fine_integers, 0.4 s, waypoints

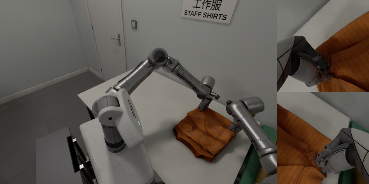R 727 -130 101, -32 -1 -95, 95 3 -32, 0, tips 19 51 133, 27 55 136, 5 42 130, -11 51 131. L 723 78 87, -33 -3 -94, -94 -10 33, 0, tips 17 -40 135, 25 -55 136, 6 -55 137, -11 -52 132. Base. Camera -3 -257 792, 40 67 -63, 85 -53 -2
72690,-12955,10093,-20178,-20802,3447,0,1872,5126,13329,2702,5544,13616,532,4235,13021,-1143,5138,13145,72258,7757,8737,21350,-19283,-3251,0,1670,-3988,13505,2509,-5456,13571,563,-5451,13699,-1118,-5176,13178,0,0,0

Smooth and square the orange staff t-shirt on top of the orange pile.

72120,-13154,11725,-20338,-20951,3232,30,2372,8626,11229,1835,2975,12322,558,4021,12876,-1142,5191,13143,71642,7760,10560,21549,-19472,-2973,0,2296,-8255,11244,1944,-3217,12438,515,-3934,12861,-1119,-5167,13177,8,1,1
